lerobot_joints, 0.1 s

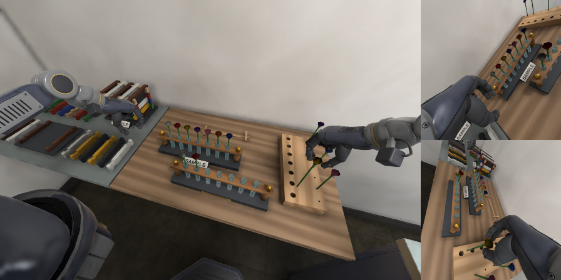R joints 66 92 -77 103 104 -67 -15, 463 -199 247, 0 -1 -100, 61 79 -1, 23, tips 15 27 124, 24 64 126, 6 66 126, -9 40 65, -21 39 58. L joints 91 98 -87 94 113 -58 -26, 450 409 227, 0 0 -100, -91 43 0, 32, tips 14 -23 124, 24 -70 125, 6 -70 125, -10 -40 66, -22 -39 59. Torso joints 546. Base. Camera 110 22 627, 66 19 -73, 27 -96 0
{"right_j1.pos": 66.1, "right_j2.pos": 92.2, "right_j3.pos": -76.9, "right_j4.pos": 103.1, "right_j5.pos": 104.2, "right_j6.pos": -66.6, "right_j7.pos": -15.4, "right_grip.pos": 24, "right_thumb_x.pos": 15.3, "right_thumb_y.pos": 27.3, "right_thumb_z.pos": 124.3, "right_index_x.pos": 23.8, "right_index_y.pos": 64.3, "right_index_z.pos": 125.7, "right_middle_x.pos": 6.1, "right_middle_y.pos": 66.0, "right_middle_z.pos": 125.6, "right_ring_x.pos": -9.5, "right_ring_y.pos": 40.3, "right_ring_z.pos": 64.8, "right_little_x.pos": -20.8, "right_little_y.pos": 39.3, "right_little_z.pos": 58.3, "left_j1.pos": 91.2, "left_j2.pos": 97.8, "left_j3.pos": -87.1, "left_j4.pos": 94.0, "left_j5.pos": 113.2, "left_j6.pos": -58.3, "left_j7.pos": -26.0, "left_grip.pos": 33, "left_thumb_x.pos": 14.4, "left_thumb_y.pos": -23.4, "left_thumb_z.pos": 124.3, "left_index_x.pos": 23.9, "left_index_y.pos": -70.3, "left_index_z.pos": 125.0, "left_middle_x.pos": 6.1, "left_middle_y.pos": -70.3, "left_middle_z.pos": 125.4, "left_ring_x.pos": -9.9, "left_ring_y.pos": -39.8, "left_ring_z.pos": 65.6, "left_little_x.pos": -21.6, "left_little_y.pos": -39.0, "left_little_z.pos": 59.2, "t1.pos": 546.0, "forward.pos": 0.0, "left.pos": 0.0, "turn_left.pos": 0.0}

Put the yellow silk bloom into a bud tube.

{"right_j1.pos": 59.2, "right_j2.pos": 97.8, "right_j3.pos": -76.8, "right_j4.pos": 106.6, "right_j5.pos": 99.4, "right_j6.pos": -63.4, "right_j7.pos": 3.5, "right_grip.pos": 21, "right_thumb_x.pos": 15.2, "right_thumb_y.pos": 29.3, "right_thumb_z.pos": 124.6, "right_index_x.pos": 23.6, "right_index_y.pos": 63.2, "right_index_z.pos": 125.5, "right_middle_x.pos": 5.5, "right_middle_y.pos": 65.7, "right_middle_z.pos": 125.2, "right_ring_x.pos": -9.5, "right_ring_y.pos": 40.3, "right_ring_z.pos": 64.7, "right_little_x.pos": -20.6, "right_little_y.pos": 39.3, "right_little_z.pos": 58.2, "left_j1.pos": 91.2, "left_j2.pos": 98.0, "left_j3.pos": -86.9, "left_j4.pos": 94.0, "left_j5.pos": 113.3, "left_j6.pos": -58.5, "left_j7.pos": -26.0, "left_grip.pos": 33, "left_thumb_x.pos": 14.1, "left_thumb_y.pos": -23.2, "left_thumb_z.pos": 124.3, "left_index_x.pos": 24.0, "left_index_y.pos": -70.3, "left_index_z.pos": 125.0, "left_middle_x.pos": 6.1, "left_middle_y.pos": -70.4, "left_middle_z.pos": 125.3, "left_ring_x.pos": -9.9, "left_ring_y.pos": -39.9, "left_ring_z.pos": 65.1, "left_little_x.pos": -21.4, "left_little_y.pos": -39.0, "left_little_z.pos": 59.2, "t1.pos": 545.1, "forward.pos": 0.1, "left.pos": 0.0, "turn_left.pos": 0.0}
